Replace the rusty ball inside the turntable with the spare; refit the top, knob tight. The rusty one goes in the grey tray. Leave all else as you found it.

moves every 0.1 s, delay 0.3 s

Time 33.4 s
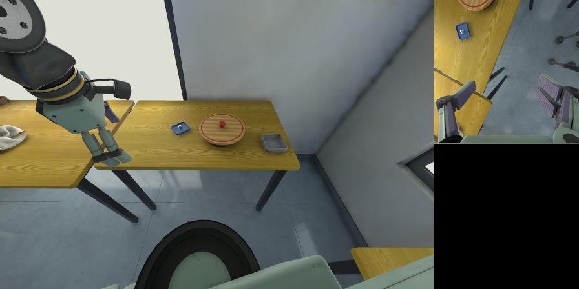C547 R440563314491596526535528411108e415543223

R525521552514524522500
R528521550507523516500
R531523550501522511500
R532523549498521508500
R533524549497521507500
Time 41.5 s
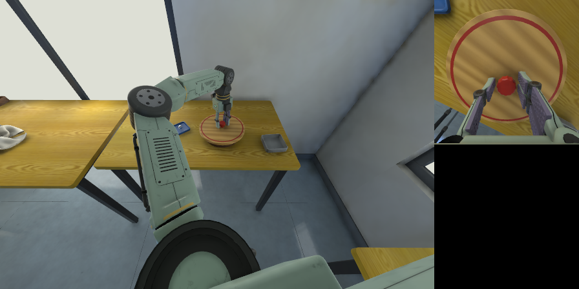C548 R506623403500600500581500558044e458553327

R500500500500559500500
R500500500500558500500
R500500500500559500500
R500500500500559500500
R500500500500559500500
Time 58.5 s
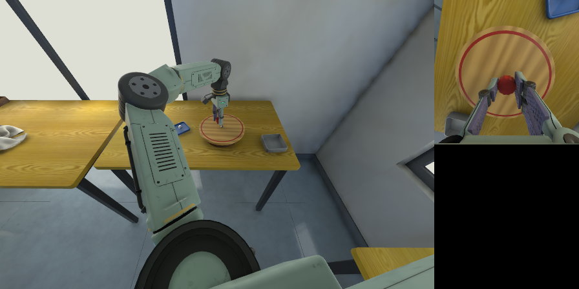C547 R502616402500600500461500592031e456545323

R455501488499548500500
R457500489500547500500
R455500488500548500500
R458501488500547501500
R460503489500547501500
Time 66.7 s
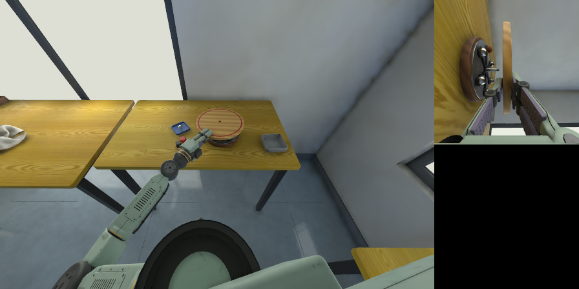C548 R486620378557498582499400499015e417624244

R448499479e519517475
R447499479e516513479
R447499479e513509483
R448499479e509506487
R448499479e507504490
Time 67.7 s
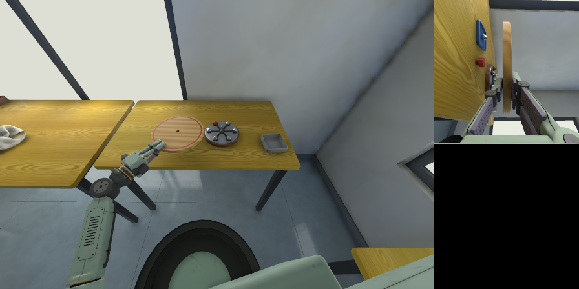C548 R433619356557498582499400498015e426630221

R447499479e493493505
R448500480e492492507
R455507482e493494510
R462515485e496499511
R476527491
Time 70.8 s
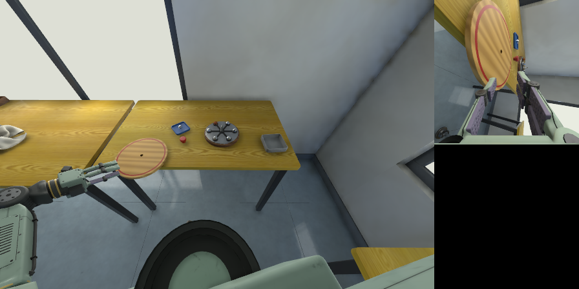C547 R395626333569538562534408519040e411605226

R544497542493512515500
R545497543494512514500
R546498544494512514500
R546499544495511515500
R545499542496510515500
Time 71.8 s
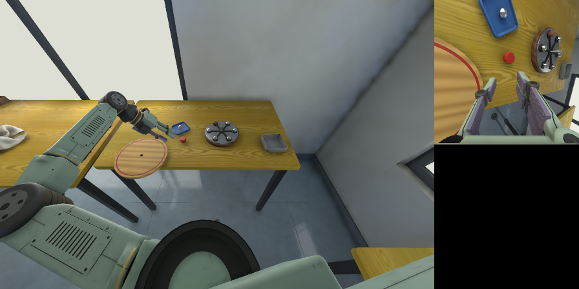C547 R442621377551584516584447510040e409574277

R549500539498508515500
R549500537498507514500
R550500537499507515500
R550500537500507515500
R547500533500506514500
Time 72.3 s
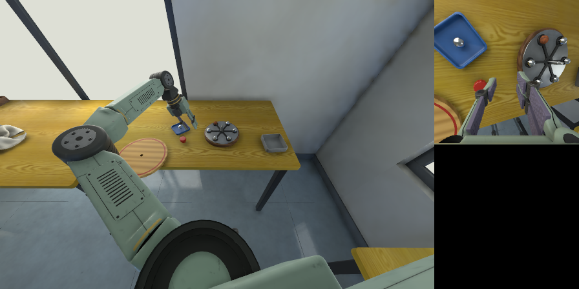C548 R467621398530595503595470498040e428564308

R541500527500504512500
R530500520501503509500
R520500514501502507500
R510500508
hold
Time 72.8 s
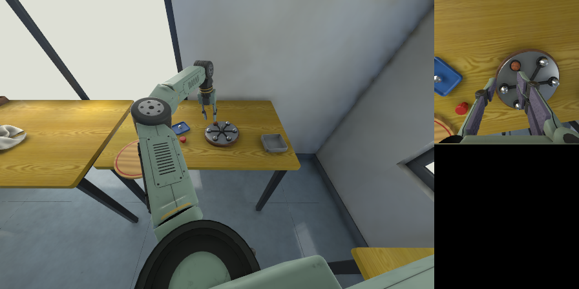C548 R489621414508600499599492488040e459561330

hold
hold
R500510500500500500496
R500519500
R500523499
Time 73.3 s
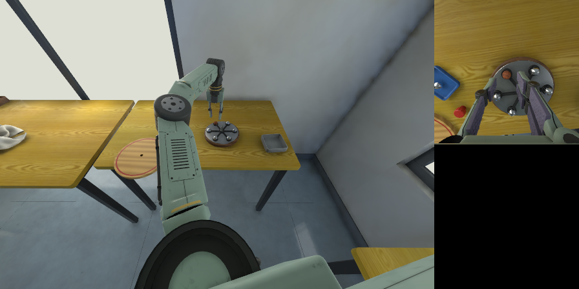C548 R497621419500600500599500486040e468561333

R500518500
R500515500
R500513500
R500509500
hold
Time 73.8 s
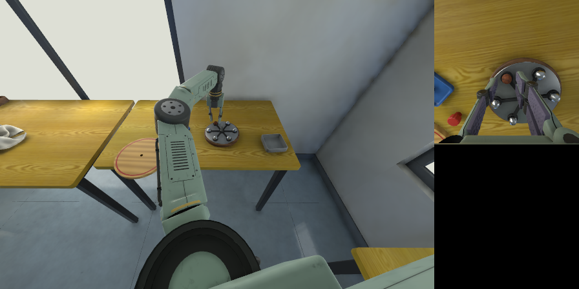C548 R497628418500600500599500486036e467565333

R500500500
R500500500501500500479
R500500500
R500500500500500500500
hold
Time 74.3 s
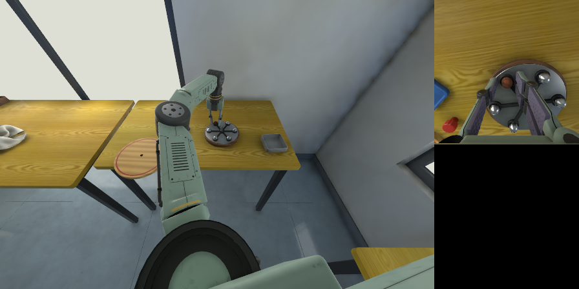C548 R497632419500600500599500486036e467567334

hold
hold
hold
hold
R500488500
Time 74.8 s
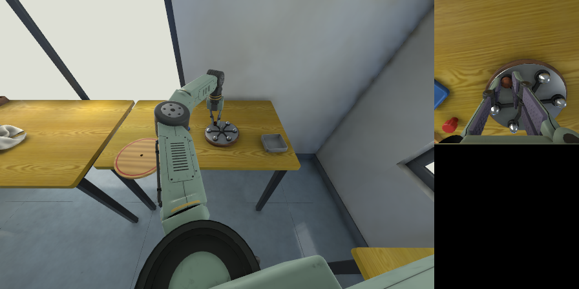C548 R497632419500600500599500486020e467567333

R503477499501500500500
R513468494505500498500
R526470487509500495500
R538481481514500494500
R549492476518500492500e468478480
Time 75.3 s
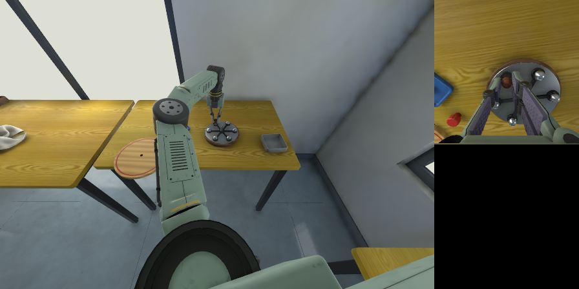C548 R498626418500600501599500486020e467564333

R554499473520500492500e474481481
R557500472520500491500
R557500472520500491500
R555501473520500492500e496497497
R555503473521500492500e500510504
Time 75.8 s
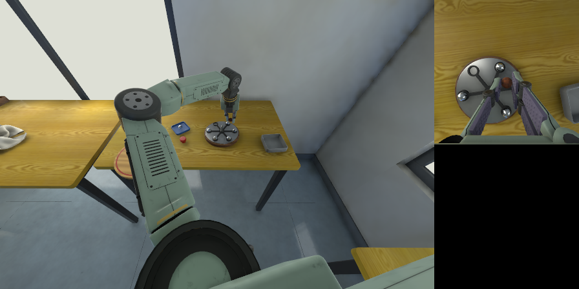C548 R520620407511595530599494485020e453553324

R555504474518500492500e509514510
R555507472503500496500e526506516
R553509472487501502500e542502521
R546510475480502505500e545503520
R540510478481502504500e543506517
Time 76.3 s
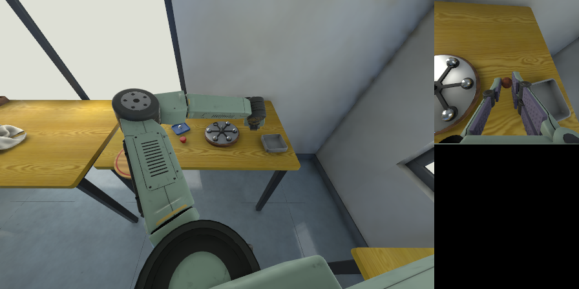C548 R549621393523577559597486481020e452553324

R530508483485501503500
R522506487489501502500
R511503493
hold
R500500500500500500500
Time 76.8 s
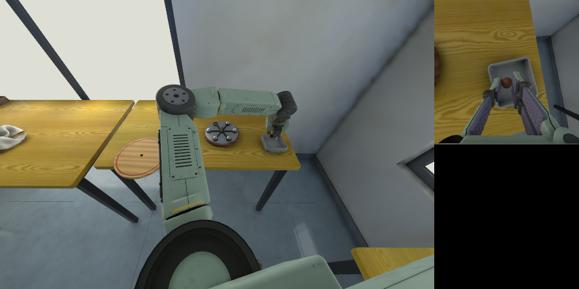C548 R569626382518592534598487483020e472555333

R500500500
R500501500
R502506498
R505511497
R506514498
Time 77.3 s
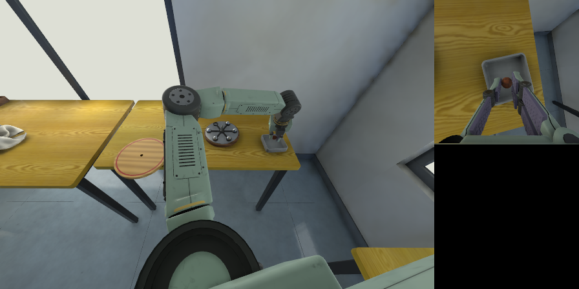C548 R571626381518593531598487483020e476556334

R504514501
R502513504
R502513504
R503512504
R502512504500500500512
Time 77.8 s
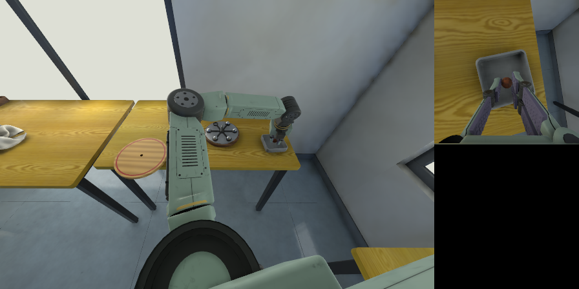C548 R573632380518594531598487483020e477558335

R501507503
hold
hold
hold
hold
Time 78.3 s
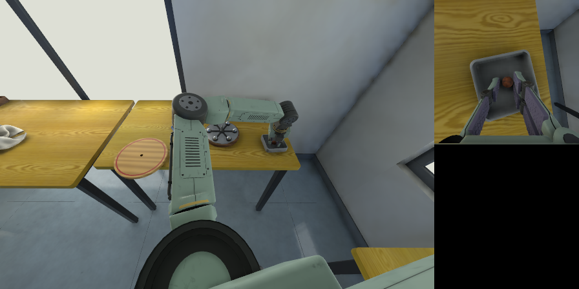C548 R574637382518594531598487483030e479562336

hold
hold
R500488500
R498476500
R491468502502497498500
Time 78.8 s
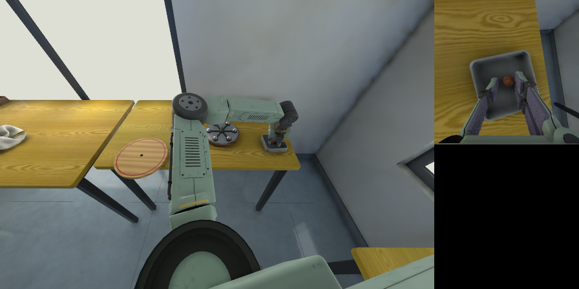C548 R574637382518594531598487483032e479562336

R481468505504493496508
R464472510508487493500
R450477513511482490500
R442482515512480488500
R442484515512480488500
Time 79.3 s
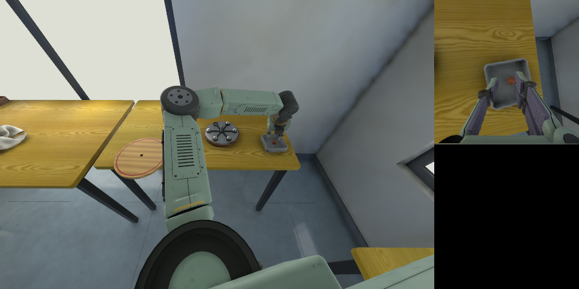C548 R570626383519592534598485487033e474556334

R440486516512480489500
R439489516511480490500
R441492515506482493500
R440494515502483496500
R440497514499484497500e475499477
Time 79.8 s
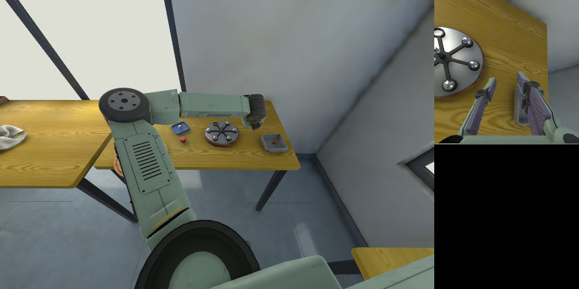C547 R539615391519577561592464517040e448551321

R438500514499484497500e477499477
R439501514499485497500e479500478
R439502515499485497500
R440505515499484497500
R439508514497483497500
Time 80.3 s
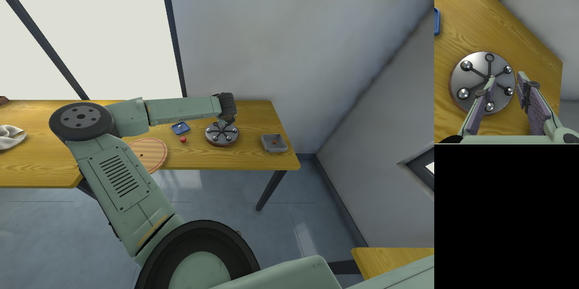C548 R508614399506574567579456542040e432552308

R441510513490482495500
R439512513483480492500
R443514512479481491500
R443516512478480491500
R448516511480482492500
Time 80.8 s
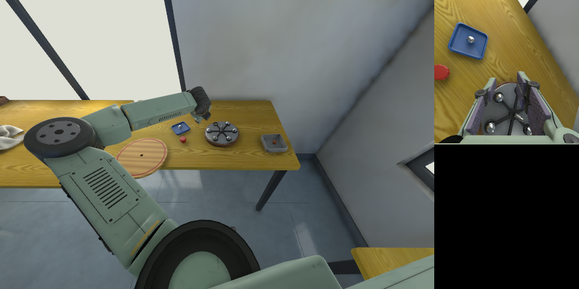C547 R476617406493581559559456567040e424556300

R455515509483484493500
R465511507487487495500
R475507505491491496500
R487504503496495498500
R495501501499498500500
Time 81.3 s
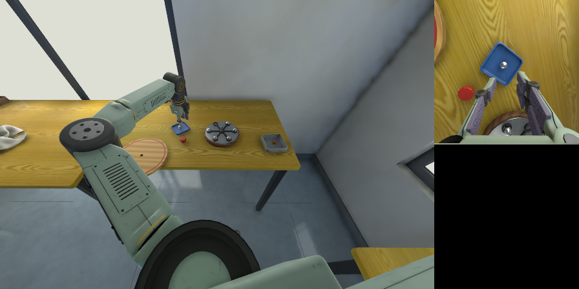C548 R450625411493597525529478593040e429562308

hold
hold
R500510503500500501496
R500518505
R501522505
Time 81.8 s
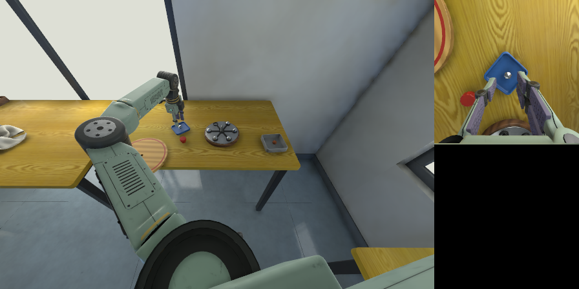C548 R445626412495598519522483596040e432564312

R500518504
R500515503
R499513503
R499508502
hold
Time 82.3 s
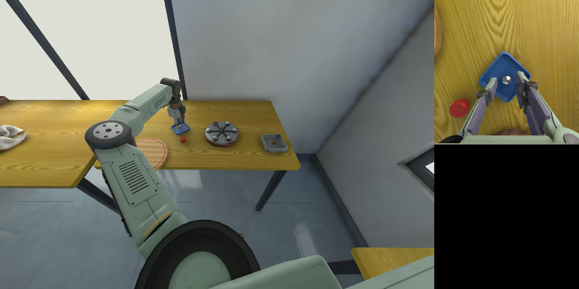C548 R445634414494598518522483596036e434568314

hold
R500500500500500500479
hold
hold
hold
hold
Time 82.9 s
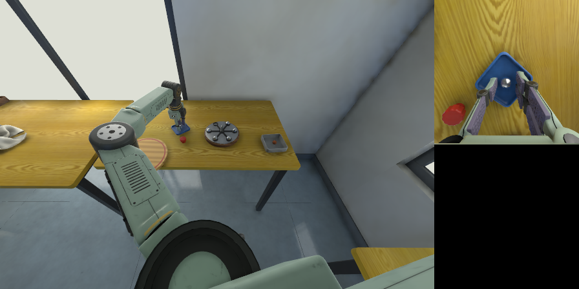C548 R445637415494598519522483596034e434570315

hold
hold
hold
hold
hold
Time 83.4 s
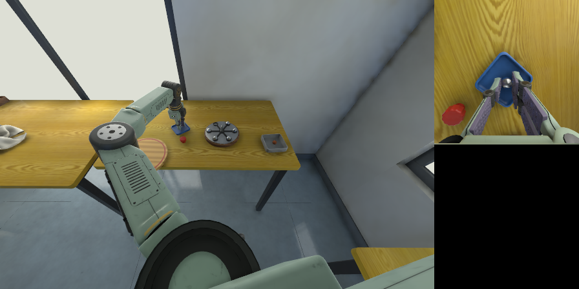C548 R445637415494598519522483596020e434570315

R500487500
R503474500501501500500
R511462501504503501500
R522459502508506503500
R535455504513510504500
R544458505514511505500
R552470505510512503500
R560483506504513501500
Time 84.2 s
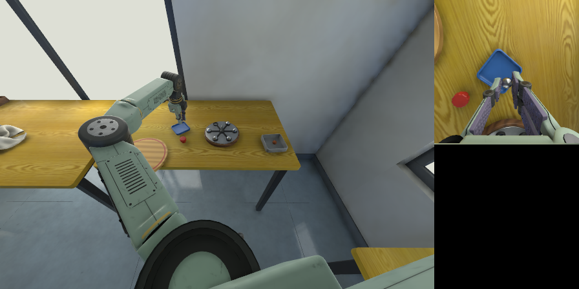C548 R449624415493597525526478594020e433563312

R561500505495514500500
R558511504488513500500
R550520503480512500500
R542524502475511500500
R531521501478508500500
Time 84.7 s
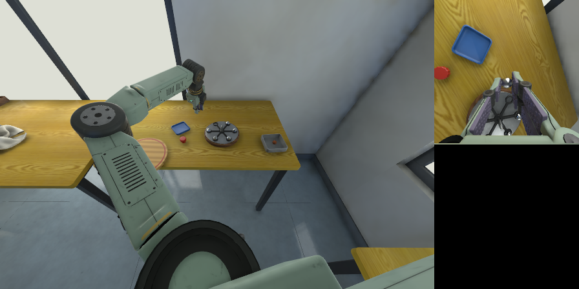C547 R476611418496593537547469583020e438555315

R522515500485506500500
R510507499492503500500
hold
hold
hold
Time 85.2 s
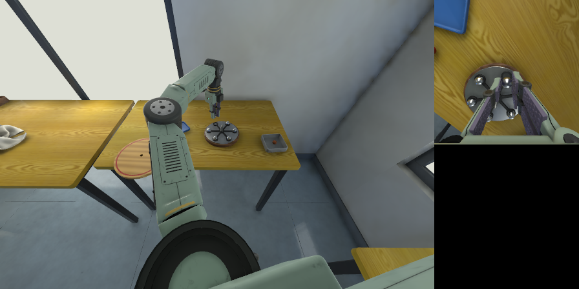C548 R496621419500600503561498579020e465563332

R500508500
R500516500
R500520500
R500517500
R500514500
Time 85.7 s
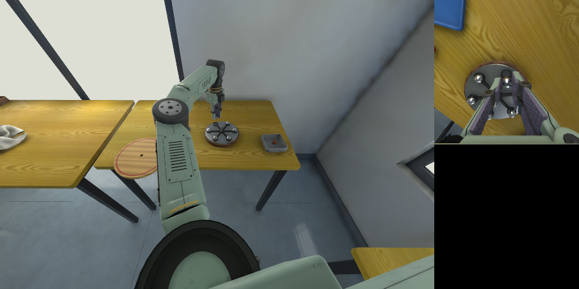C547 R497623419500600500562500578020e467565333

R499513500500500500512
R499508500
R500503500
hold
hold
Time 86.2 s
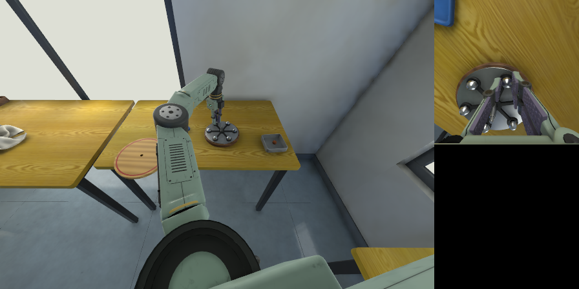C548 R497631419500600500562500578021e466569334

hold
R499487500
R496475497500502500500
R483472486500512499500
R469481474501524498497
